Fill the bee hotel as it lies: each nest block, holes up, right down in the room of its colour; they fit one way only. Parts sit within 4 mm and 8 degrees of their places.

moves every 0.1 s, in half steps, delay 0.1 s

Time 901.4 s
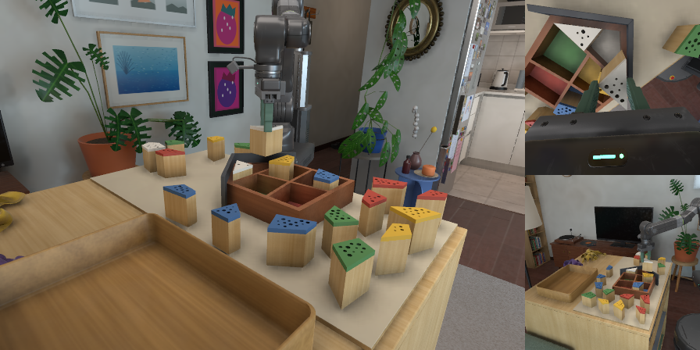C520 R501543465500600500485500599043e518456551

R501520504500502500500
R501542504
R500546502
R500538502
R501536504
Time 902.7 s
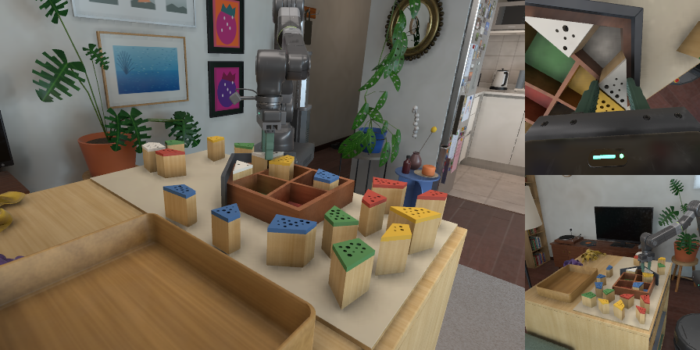C520 R503562465500600500486500599043e519459546

R499500504500500500510
R499500504500500500505
hold
hold
hold
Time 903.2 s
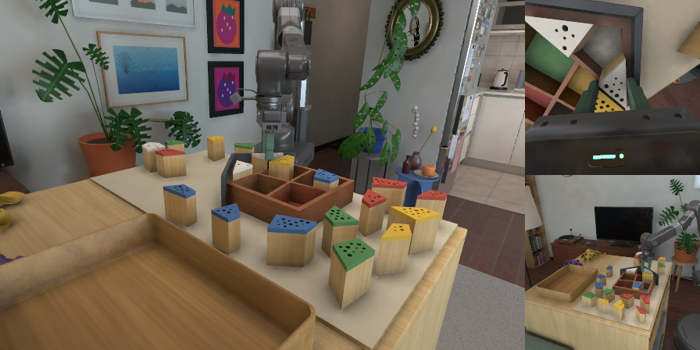C520 R503562466500600500486500599049e519459546

hold
R500498500
hold
hold
hold
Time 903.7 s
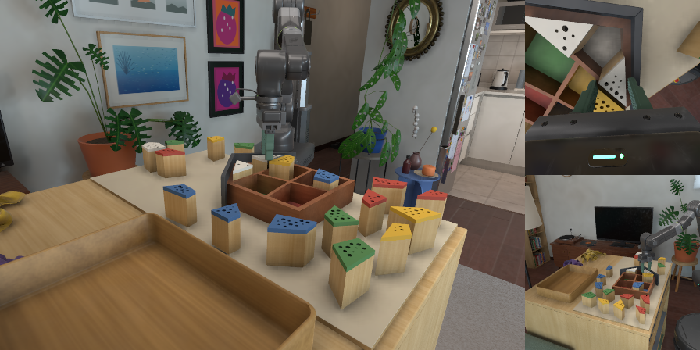C520 R503562465500600500486500599048e519459546

R491488506
R478478511500496500540
R448472524500492500540
R420474534500488500540
R401484541500486498536
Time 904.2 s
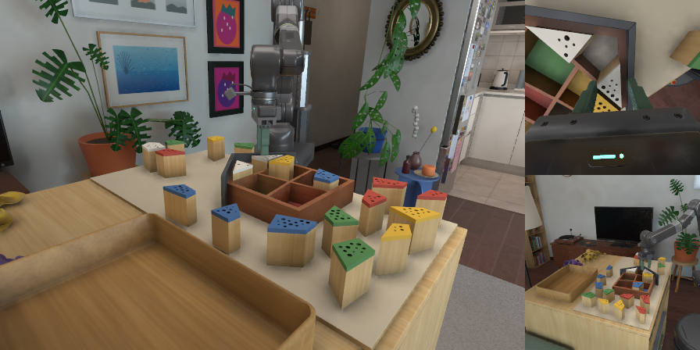C520 R497558468500600500483500598058e516458548

R391494545500484500500
R388500548500484500500
R390500547500484500500
R389498545498484502500
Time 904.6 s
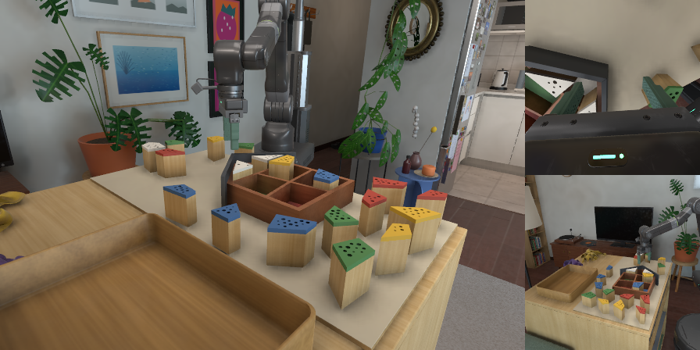C520 R474556477501600500471500596094e507456552

R389498545498484502500
R390498547500484502500
R390500547502484502500
R389500545500482500500
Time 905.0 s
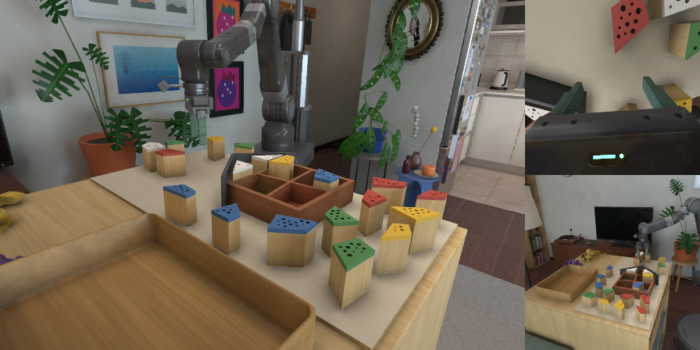C520 R450556486501600500460501592094e497456555

R391500545500484500500
R393508544500484502500
R402520540500486502500
R427526531500490502500
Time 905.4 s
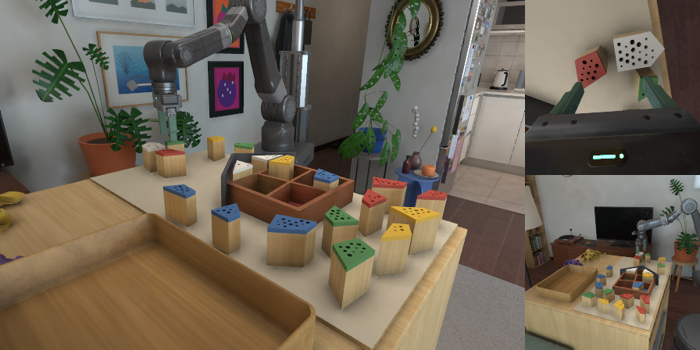C520 R423558496501600500447500585094e482461555

R455524520500492502500
R482514510
hold
R502498502
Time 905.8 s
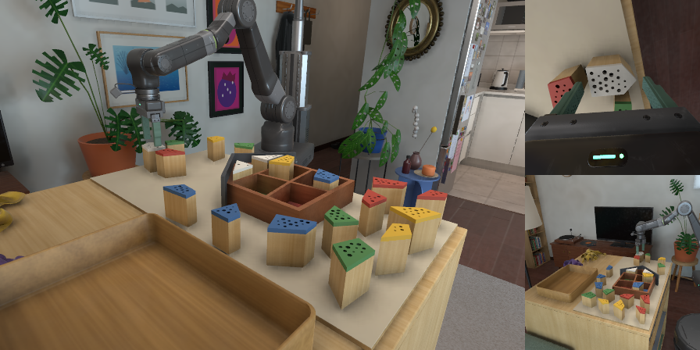C520 R414562500500600500443500582094e478463554

hold
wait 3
R504498499
hold
hold
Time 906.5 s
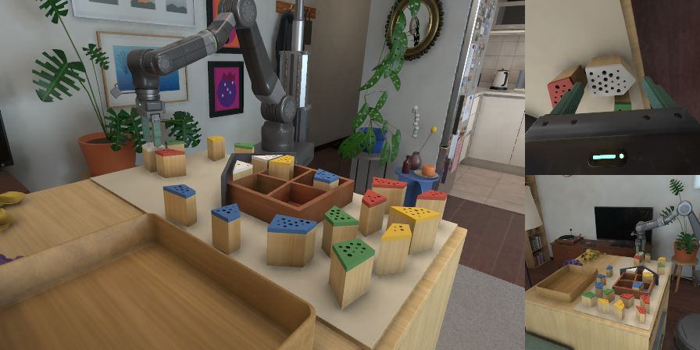C520 R414562500500600500443500582094e478463554

R502500502
hold
R502506502
R503518503
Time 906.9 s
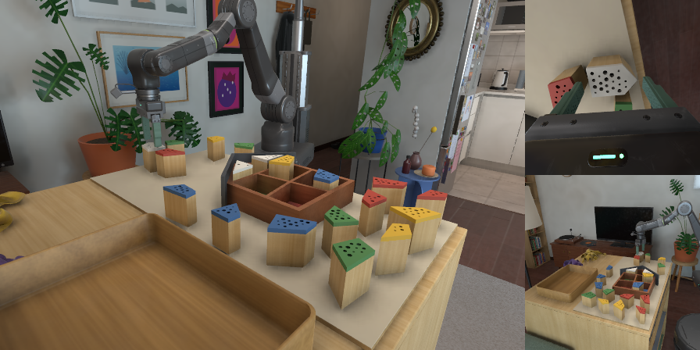C520 R414563500500600500443500582094e478463554

R501520504498502500460
R500510502498502500460
R502500502500500500460
hold
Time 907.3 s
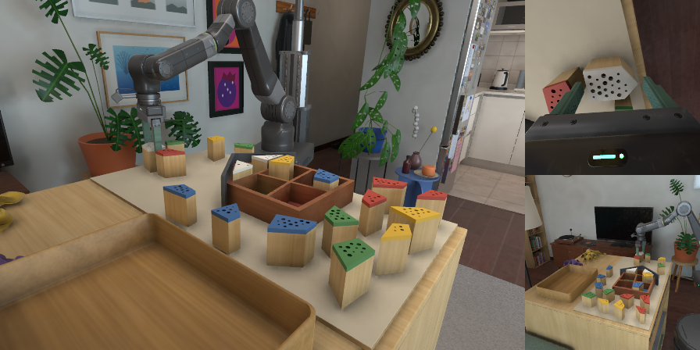C520 R414566500500600500444500583084e477464553

R500498502500500500460
R500498502500500500490
R500498502500500500490
R502498502500500500490
hold
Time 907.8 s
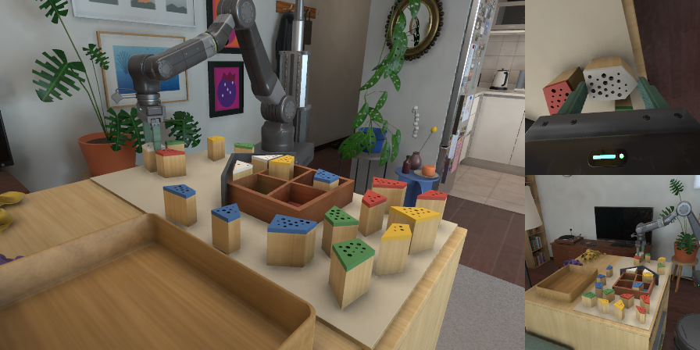C520 R414566500500600499444501583079e477464553

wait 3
R502476502
R502452502
R506424499
R513406495
R541402481500496500500
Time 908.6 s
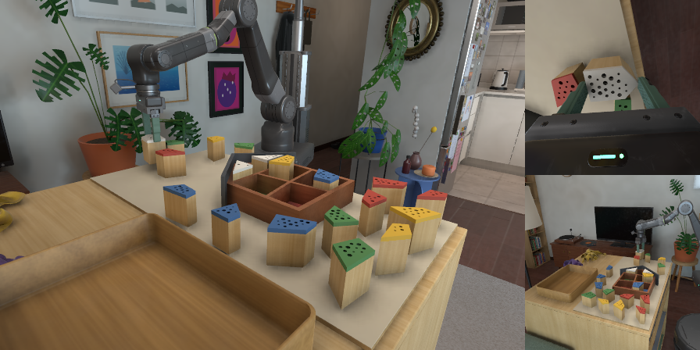C520 R415557500501600499444501583079e479462556

R568416466500492500500
R596446452500492502500
R611476444500492500500
R618492441500490500500
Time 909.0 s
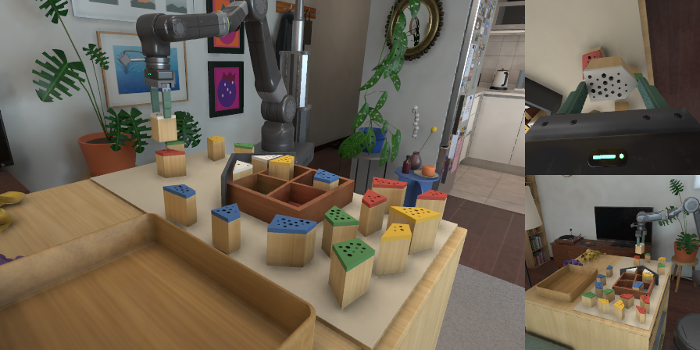C520 R428540493500600500440500580079e489456559

R618496441500488498500
R618498441500490498500
R616498441500490500500
R616498441498490500500
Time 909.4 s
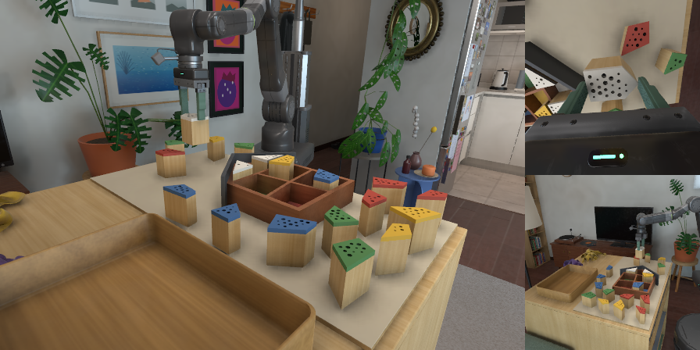C520 R453539480500600500434500576079e500455556

R616498443498490498500
R612506444500490498500
R603514448500490498500
R578518462
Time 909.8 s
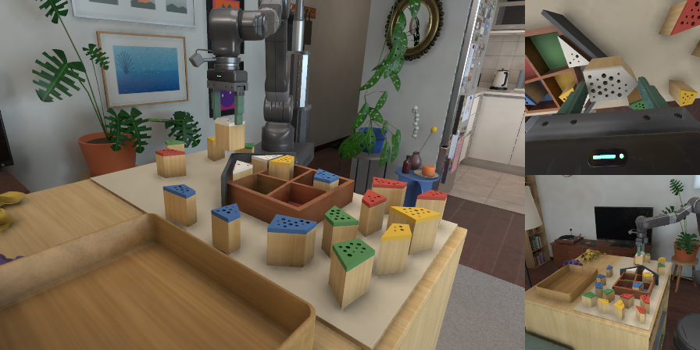C520 R479540467500600500429500570079e509456551

R548514477498496500500
R523508491
hold
hold
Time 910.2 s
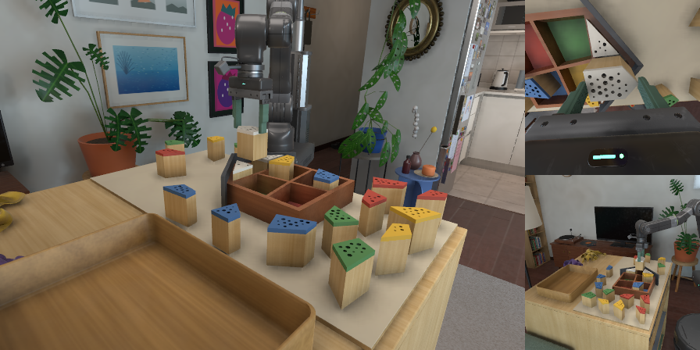C520 R491543461500600499426500568079e514458548

hold
hold
hold
R497498503
hold
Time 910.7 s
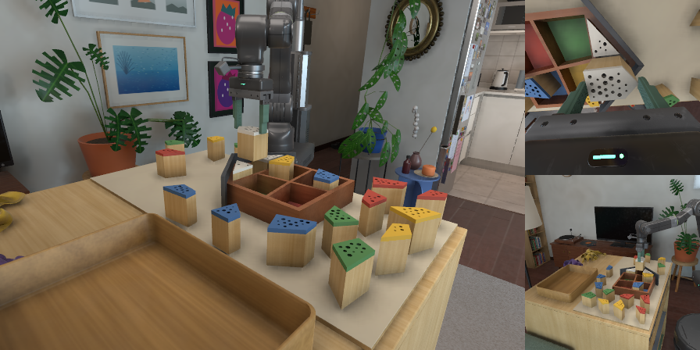C520 R491543461500600499426500568079e514458548

hold
hold
R499502504
R501508504
R501514504
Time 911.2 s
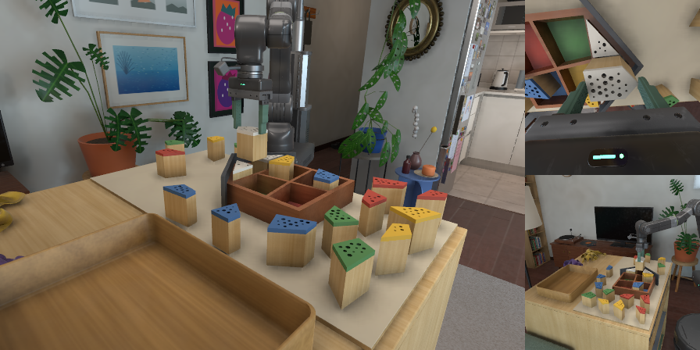C520 R491544461500600499426500568079e514458548

R500520502
R498524502
R498526502
R500524502
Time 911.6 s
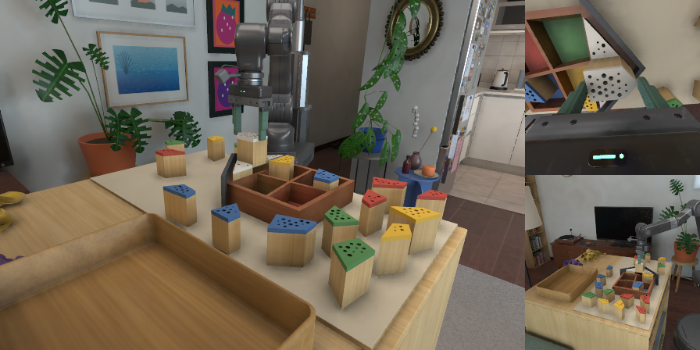C520 R491548461500600500426500568079e514459546

R500524502
R501528504
R501532504
R500530502
